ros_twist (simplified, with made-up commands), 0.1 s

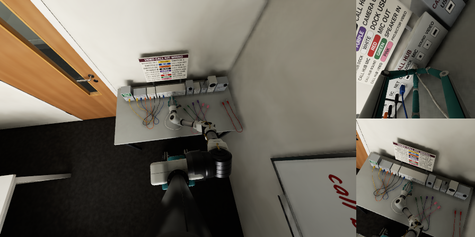R 729 -27 42, 97 0 -25, -25 0 -97, 3, tips 0 -6 198, 7 6 199, -7 5 199. Base. Camera 29 -12 1202, 36 -4 -93, -13 -99 0

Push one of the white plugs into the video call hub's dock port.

twist: {linear: {x: -0.029, y: -0.003, z: -0.003}, angular: {x: 0.00, y: 0.00, z: 0.00}}
gripper: {position: 0.000}
thumb: {thumb_x: 0.000, thumb_y: -0.049, thumb_z: 0.004}
index: {index_x: 0.049, index_y: 0.029, index_z: 0.007}
middle: {middle_x: -0.053, middle_y: 0.029, middle_z: 0.007}
cmd_vel: {linear: {x: 0.000, y: 0.000}, angular: {z: 0.00}}
